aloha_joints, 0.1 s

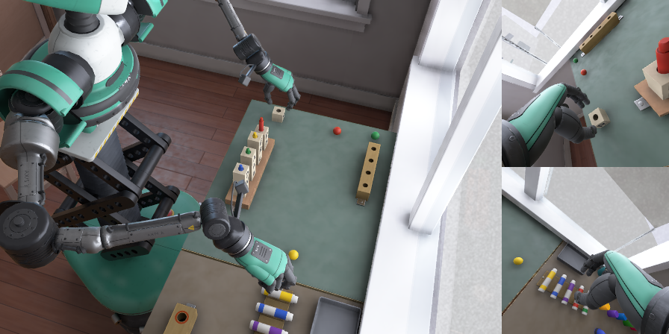R joints 87 66 -79 96 66 -60 34, 601 -327 192, 0 0 -100, 100 1 0, 41, tips 16 19 124, 24 75 125, 6 75 125, -10 41 66, -21 39 59. L joints 68 82 -84 126 34 -57 64, 450 310 69, -1 11 -99, -100 -5 0, 45, tips 15 -17 124, 24 -77 126, 7 -77 126, -9 -40 66, -21 -39 59. Torso joints 225. Base. Camera 708 -805 1157, -19 60 -78, 95 31 1
[1.179, 1.433, -1.463, 2.204, 0.596, -1.001, 1.119, 0.47, 0.015, -0.017, 0.124, 0.024, -0.077, 0.126, 0.007, -0.077, 0.126, -0.009, -0.040, 0.066, -0.021, -0.039, 0.059, 1.524, 1.154, -1.371, 1.669, 1.155, -1.041, 0.585, 0.43, 0.016, 0.019, 0.124, 0.024, 0.075, 0.125, 0.006, 0.075, 0.125, -0.010, 0.041, 0.066, -0.021, 0.039, 0.059, 0.225, 0.000, 0.000, 0.000]

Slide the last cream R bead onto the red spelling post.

[1.166, 1.423, -1.470, 2.191, 0.576, -0.991, 1.131, 0.48, 0.015, -0.016, 0.124, 0.024, -0.077, 0.126, 0.007, -0.077, 0.126, -0.009, -0.040, 0.066, -0.021, -0.039, 0.059, 1.525, 1.153, -1.371, 1.669, 1.154, -1.041, 0.586, 0.43, 0.016, 0.019, 0.124, 0.024, 0.075, 0.125, 0.006, 0.075, 0.125, -0.010, 0.041, 0.066, -0.021, 0.039, 0.059, 0.225, 0.000, 0.000, 0.000]
